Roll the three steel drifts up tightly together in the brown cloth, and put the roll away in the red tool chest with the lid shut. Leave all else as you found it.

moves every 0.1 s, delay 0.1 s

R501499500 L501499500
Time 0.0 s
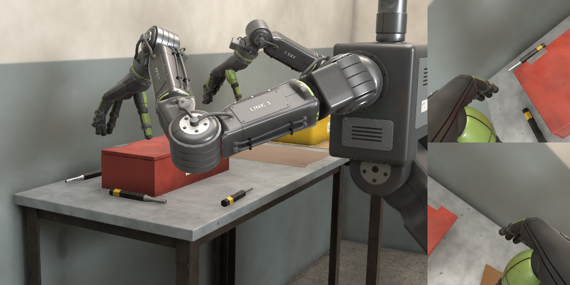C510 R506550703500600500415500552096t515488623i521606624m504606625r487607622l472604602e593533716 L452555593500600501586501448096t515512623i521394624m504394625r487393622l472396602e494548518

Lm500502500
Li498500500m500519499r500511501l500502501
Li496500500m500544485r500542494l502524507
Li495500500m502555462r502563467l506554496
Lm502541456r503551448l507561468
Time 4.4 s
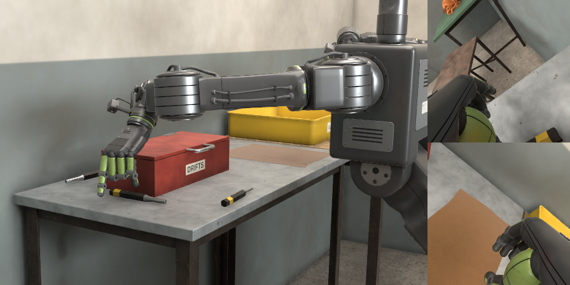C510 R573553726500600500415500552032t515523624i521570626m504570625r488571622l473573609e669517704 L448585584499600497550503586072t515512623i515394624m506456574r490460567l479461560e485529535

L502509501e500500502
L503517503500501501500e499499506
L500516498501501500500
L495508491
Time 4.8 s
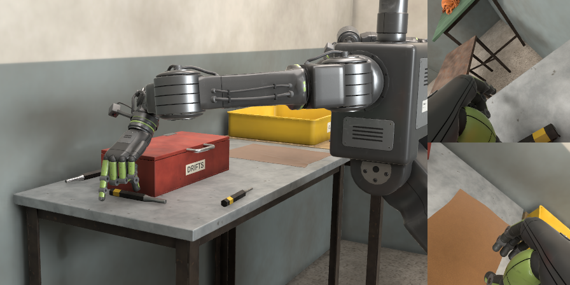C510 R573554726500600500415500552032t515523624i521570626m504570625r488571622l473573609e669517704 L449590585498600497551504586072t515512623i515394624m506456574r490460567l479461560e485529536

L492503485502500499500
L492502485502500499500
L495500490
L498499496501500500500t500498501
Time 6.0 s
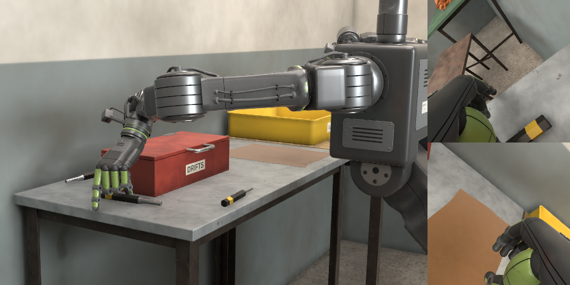C510 R573553726500600500415500552032t515523624i521570626m504570625r488571622l473573609e669517704 L446590580501600501551499586060t515503624i516401625m506456574r490460567l479461560e486529532

L503493504502500499500t500499500i500514494
L503496502502500499500t500508501i500513487
L503498502502500499500i501512483
L502499502502500499500i501510488
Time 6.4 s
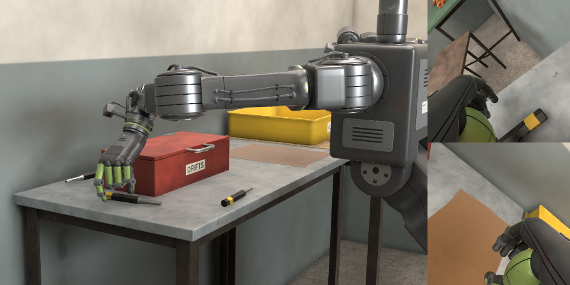C510 R573553726500600500415500552032t515523624i521570626m504570625r488571622l473573609e669517704 L448589582502600503551496586051t515504624i516418616m506456574r490460567l479461560e486529532

L502500503502500499500i501510495
L503500503502500499500t499493501i499500501r500500499l500500499
L503499503502500499500t500475501i501507497m500500498r500500497l500500498
L503499503502500499500t500492499i501504499m501500500r499500500l500500499
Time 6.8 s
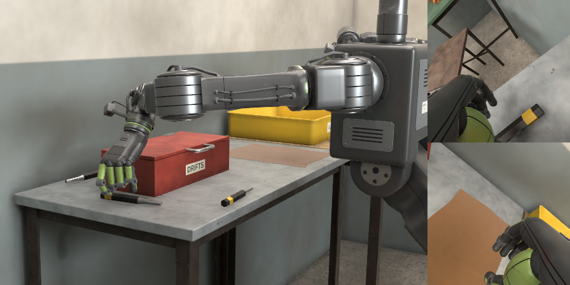C510 R573553726500600500415500552032t515523624i521570626m504570625r488571622l473573609e669517704 L449589584504600506551493586041t515498626i516426608m506456574r490460565l479461559e486529532

L503499502502500499500t501496495m500500501r500500501
L502499502502500499500t500499489i500500501m500500501l500500501
L502499502502500498500t501491483
L503500503502500498500t501489486
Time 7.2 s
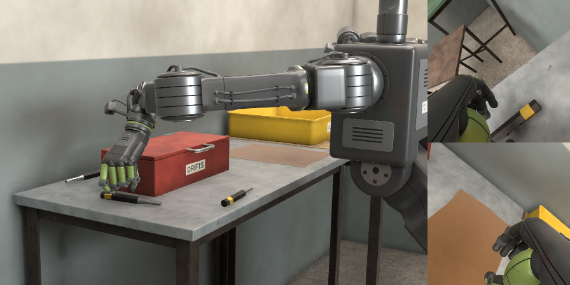C510 R573553726500600500415500552032t515523624i521570626m504570625r488571622l473573609e669517704 L450589585505599509551490586031t516490618i517431607m506456574r490460566l479461559e486529532

L503500503502500499500t501491491
L503499503502500499500t500493497i500501500
L502499502502500499500t500492498i502510496m500500498r500500498l500500499
L502499502502500499500t500501500i500500501m500500501r499500500l501500500
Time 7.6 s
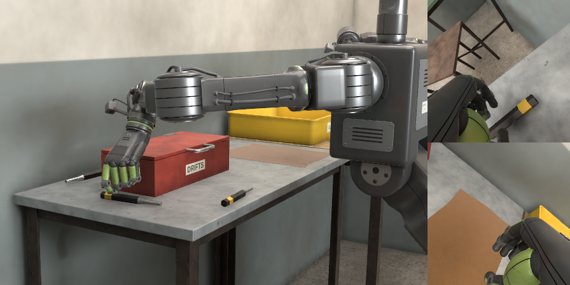C510 R573553726500600500415500552032t515523624i521570626m504570625r488571622l473573609e669517704 L451589587507599512551486585017t516477606i518433607m506456574r490460566l479461559e486530532

L503499502502500499500t500499500i499499501m500500501
L503499502502500499500i498494502m500500501r500500501l500500501
L502500502i499498500
L502500501501500499500
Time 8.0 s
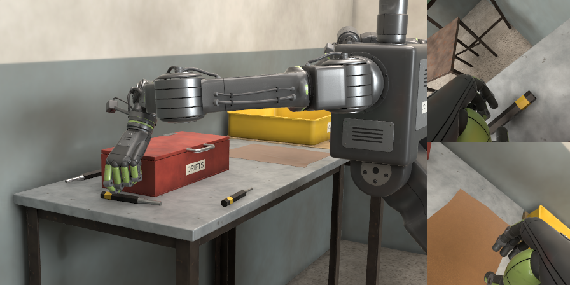C510 R573553726500600500415500552032t515523624i521570626m504570625r488571622l473573609e669517704 L452589588508599514550483585017t516476606i517431608m506456574r490460566l479461560e486530532

hold
L500499499
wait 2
L500501499500498500500e500498501
L500504498500495500500e500498501
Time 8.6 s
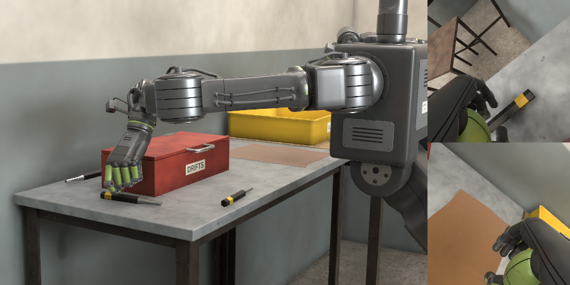C510 R573553726500600500415500552032t515523624i521570626m504570625r488571622l473573609e669516704 L452589589509598515550482585017t516476606i517431607m506456574r490460566l478461560e486530532

L499505497500494500500
L499505497500494500500
L500504497500496501500
L501505498500498500500
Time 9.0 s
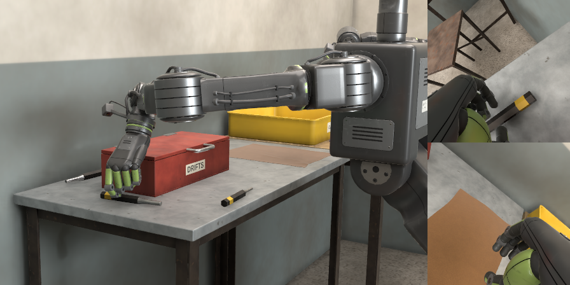C510 R573553726500600500415500552032t515523624i521570626m504570625r488571622l473573609e669516704 L451591588508598516543483588017t516476606i517431607m506456574r490460566l478461560e486530533

L501505499500499500500
L500505499
L500505499
L500505499
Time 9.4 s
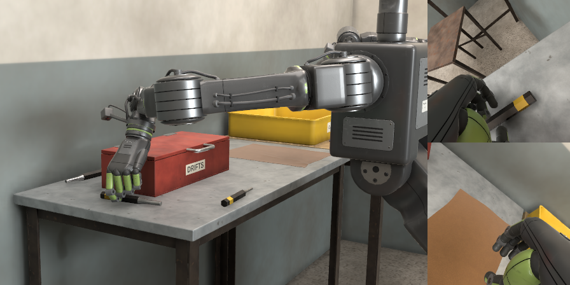C510 R573553726500600500415500552032t515523624i521570626m504570625r488571622l473573609e669516704 L452594588507599516542483589017t516476606i517431607m506456574r490460566l478461560e486531533

L500505499
L500505499
L500499499i500499501
hold
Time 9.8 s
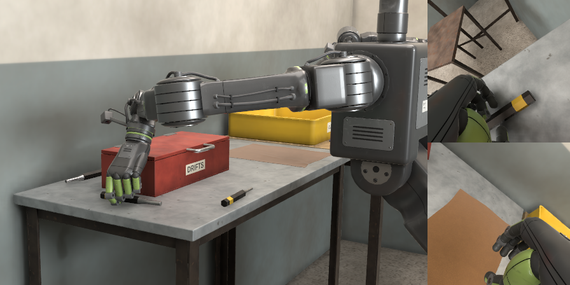C510 R573553726500600500415500552032t515523624i521570626m504570625r488571622l473573609e669516704 L451595588507599515542483589017t516476606i517432606m506456574r490460566l478461560e486532533

L500499500
hold
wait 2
Lt501495500i500504500
Li500505500
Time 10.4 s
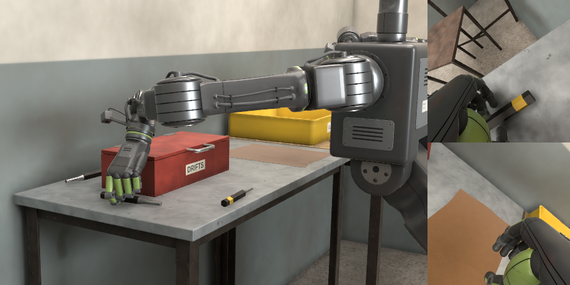C510 R573553726500600500415500552032t515523624i521570626m504570625r488571622l473573609e669516704 L451595588507599515542483589017t516476606i517430607m506456574r490460566l478461560e486532533

hold
Li500505500
Lt500499500i500505500
Lt500498500
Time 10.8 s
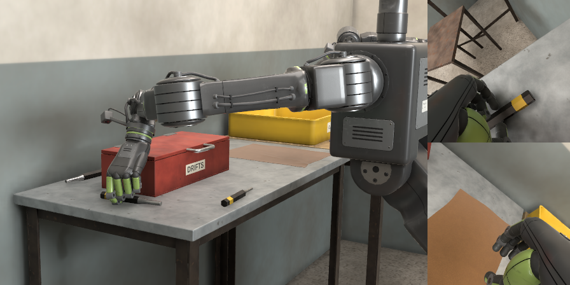C510 R573553726500600500415500552032t515523624i521570626m504570625r488571622l473573609e669516704 L451595588507599516542483589009t517471606i518436608m506457574r490460566l478461560e486532533

L500499499500499500500t500497500i501505500
Lt500497500i500501500
Lt500496500i500499500
L501500499t501498498i501504498m500500499r500500499l500500499
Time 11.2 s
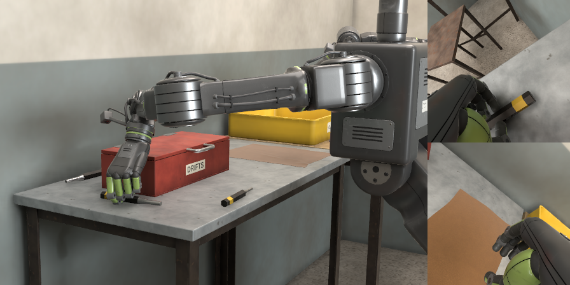C510 R573553726500600500415500552032t515523624i521570626m504570625r488571622l473573609e669516704 L451595588507599516541483590005t517468607i518439608m506457574r490460566l478461560e486532533

L501501499t501492496i502510495m500500497r500500497l501500497
Lt502488493i503515492
L500501500t501487493i502514492m500500497r500500497l501499497
Lt501485493i501514493m500500497r500500497l501500497
Lt501484492m500500497r500500497l501500498
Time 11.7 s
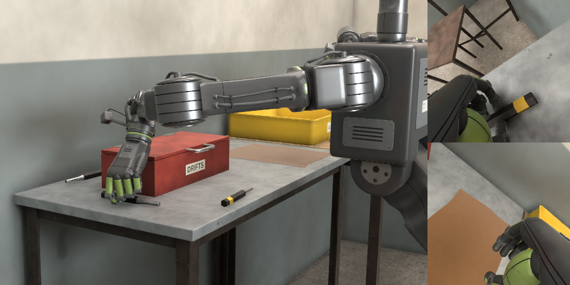C510 R573553726500600500415500552032t515523624i521570626m504570625r488571622l473573609e669516704 L452595588507599515541483590003t517468606i526443606m506456571r490460563l479461556e486532533

L500501499m500500497r500500497l500500498
Lt505485492m500500497r500500497l500500498
hold
Li498514492m500500497r500499497l500499498
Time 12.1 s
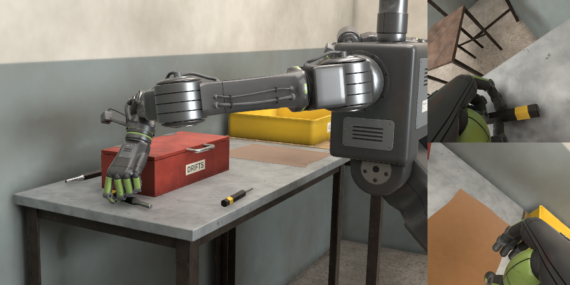C510 R573553726500600500415500552032t515523624i521570626m504570625r488571622l473573609e669516704 L451595588507599515541483590002t515466606i524442607m506456567r490460560l479461554e486532533

hold
hold
L501484498t505486492i503514492m500499498r499499499l500499499
L501467498
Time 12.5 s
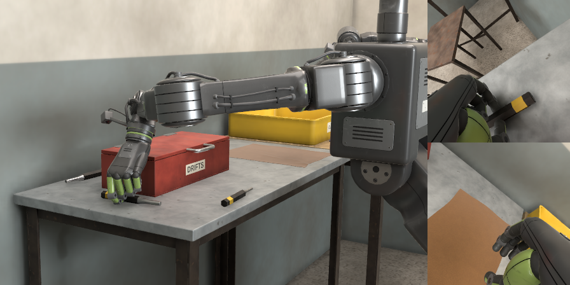C510 R573553726500600500415500552032t515523624i521570626m504570625r488571622l473573609e669516704 L451595588507599515541483590002t517467606i518441608m506456564r491459557l479460552e486532533

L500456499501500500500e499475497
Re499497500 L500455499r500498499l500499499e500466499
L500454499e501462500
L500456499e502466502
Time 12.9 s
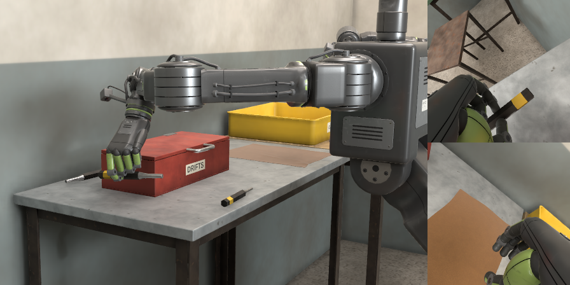C510 R573553726500600500415500552032t515523624i521570626m504570625r488571622l473573609e669516704 L451577588507598516541483589003t520467606i518442608m506455563r490457556l478458551e486519532

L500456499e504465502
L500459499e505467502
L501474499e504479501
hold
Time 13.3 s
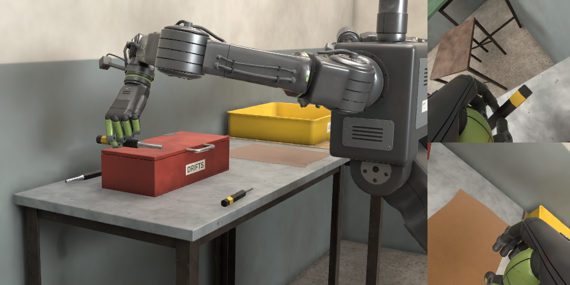C510 R573553726500600500415500552032t515523624i521570626m504570625r488571622l473573609e669516704 L451561588507598516541483589003t521466606i518442608m506455563r490457556l478458550e488508533

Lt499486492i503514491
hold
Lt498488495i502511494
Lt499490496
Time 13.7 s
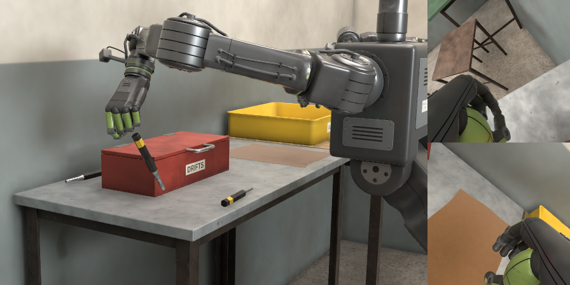C510 R573553726500600500415500552032t515523624i521570626m504570625r488571622l473573609e669516704 L452559588507598516541483589000t521460603i520448605m506455563r490457556l478458550e488506533

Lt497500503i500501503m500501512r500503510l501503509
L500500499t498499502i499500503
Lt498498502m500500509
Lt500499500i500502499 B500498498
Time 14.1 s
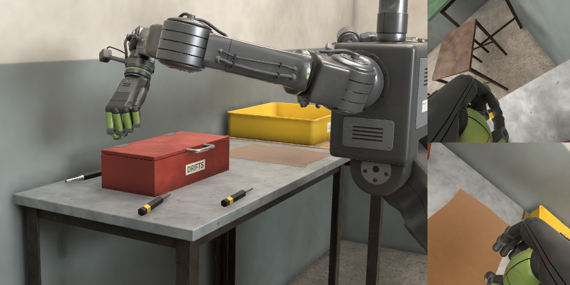C510 R573553726500600500415500552032t515523624i521570626m504570625r488571622l473573609e669516704 L452559588507598516541483590000t518460606i519448608m506457572r490460563l479461557e488506533

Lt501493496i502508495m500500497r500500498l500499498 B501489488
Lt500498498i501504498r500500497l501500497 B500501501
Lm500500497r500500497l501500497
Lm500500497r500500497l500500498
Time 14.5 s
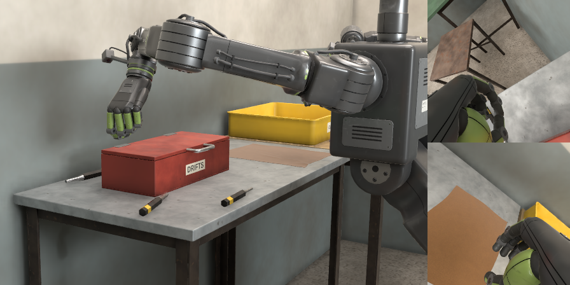C510 R575554728500600499415500552032t515523624i521570626m504570625r488571622l473573609e669516704 L453559591507599515542484589000t518460606i521449608m506457571r490460563l479461557e488506533

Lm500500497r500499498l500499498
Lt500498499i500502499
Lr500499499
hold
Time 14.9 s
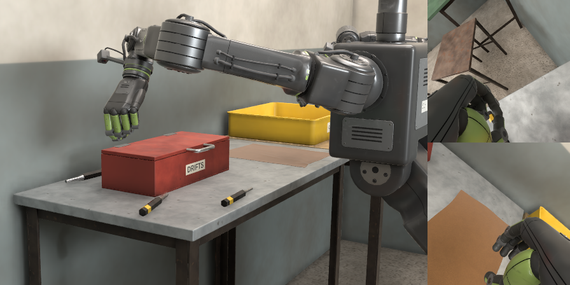C510 R573553725500600500415500552032t515523624i521570626m504570625r488571622l473573609e669516704 L451560587507598516541482589000t518460606i519449608m506456568r490459561l479460555e488506533

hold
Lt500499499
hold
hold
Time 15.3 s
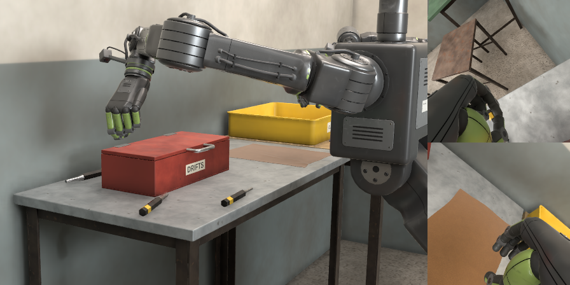C510 R573553726500600500415500552032t515523624i521570626m504570625r488571622l473573609e669516704 L452559588507598516541483589000t518460606i519449608m506457568r490459560l479460555e488506533

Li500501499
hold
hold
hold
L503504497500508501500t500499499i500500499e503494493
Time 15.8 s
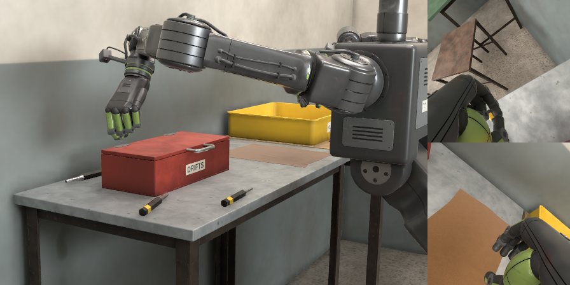C510 R573553726500600500415500552032t515523624i521570626m504570625r488571622l473573609e669516704 L452559588507598516541483589000t518461606i519449608m506457568r490459560l479460555e488506533

L506508495499516502500t500505501i500493500m500500502r500500502l500500502e504494488
L507509493499519502500t499512501i498485500m500501504r500500503l500501504e504498484
L507509493500519502500t499514501i498483500r500500504l500501504
L507510493500519502500t499512501m500500504r500500502
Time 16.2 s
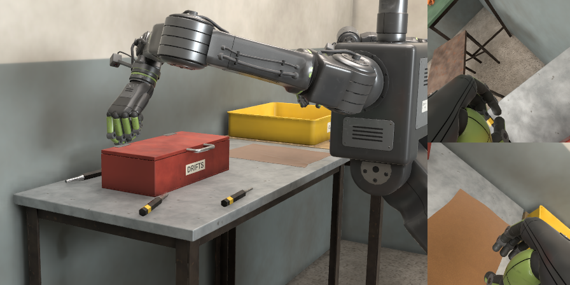C510 R573553726500600500415500552032t515523624i521570626m504570625r488571622l473573609e669516704 L454563586508599513560485578005t517468607i518438608m506457571r490459563l479460557e490505526

L507510493499518502500t500506500m500499503r500500502
L507510493499518502500t500502499l500500501
L507510494499519502500r500501501
L507510494499519502500r500501501
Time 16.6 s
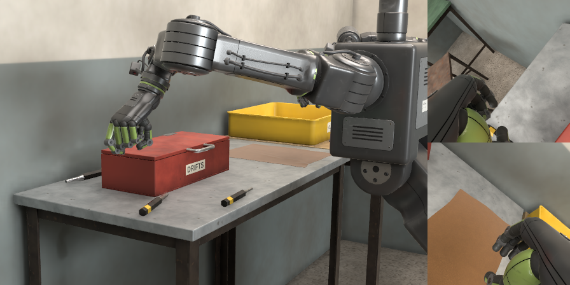C510 R573553726500600500415500552032t515523624i521570626m504570625r488571622l473573609e669516704 L456567584508599510578488562018t517476607i517430608m506457574r490459565l479461559e491507521

L507510494499519502500
L507510493499518502500
L507510493500518502500
L507510494500519501500
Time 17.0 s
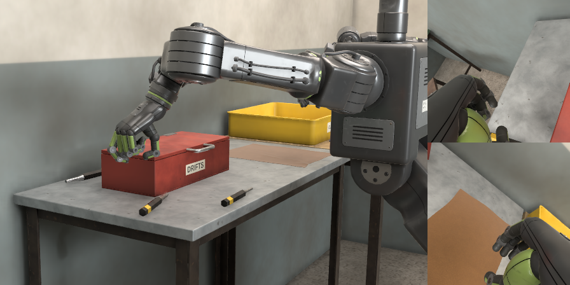C510 R573553726500600500415500552032t515523624i521570626m504570625r488571622l473573609e669516704 L459572581507600506592491538018t517476606i517430608m506456574r490460566l478461560e494511513

L507510494499519501500
L507510494499519502500
L508511493499519502500
L508511493499518502500
